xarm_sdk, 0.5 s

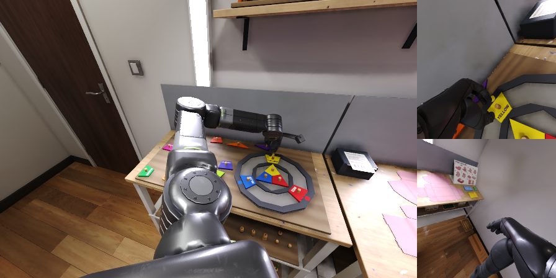R 313 -386 552, 0 0 -100, 100 0 0, 96, tips 15 -12 123, 21 106 124, 4 106 125, -13 107 122, -28 104 102. L 417 594 75, -4 4 -100, -73 -68 1, 21, tips 15 -28 125, 24 -64 125, 6 -65 126, -10 -41 64, -21 -39 58. Base. Head 79 36. Camera 33 87 583, 12 80 -59, 98 -19 -5
right.set_servo_cartesian([313.3, -385.5, 552.0, 179.8, 0.0, 90.0])
right.set_gripper_position(850)
right.move_thumb(14.9, -12.0, 123.1)
right.move_index(21.1, 105.6, 124.2)
right.move_middle(3.9, 106.3, 125.3)
right.move_ring(-12.6, 106.7, 121.6)
right.move_little(-28.2, 104.4, 102.2)
left.set_servo_cartesian([417.4, 594.2, 75.1, 179.6, 3.2, -46.9])
left.set_gripper_position(190)
left.move_thumb(15.0, -28.1, 124.7)
left.move_index(23.7, -63.8, 125.5)
left.move_middle(6.1, -65.3, 125.7)
left.move_ring(-10.0, -40.9, 64.1)
left.move_little(-21.2, -39.2, 57.8)
base.move(0.0, 0.0, 0.0)
head.move(79.1, 35.6)

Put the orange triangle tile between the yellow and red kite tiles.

right.set_servo_cartesian([312.4, -385.0, 552.3, 179.8, 0.0, 90.0])
left.set_servo_cartesian([347.0, 685.6, 80.6, 179.8, 1.2, -26.6])
left.set_gripper_position(235)
left.move_thumb(15.0, -25.3, 124.7)
left.move_index(23.6, -67.1, 125.5)
left.move_middle(6.1, -68.1, 125.6)
left.move_ring(-10.0, -40.0, 65.8)
left.move_little(-21.0, -39.3, 58.9)
base.move(0.0, -0.1, 0.0)
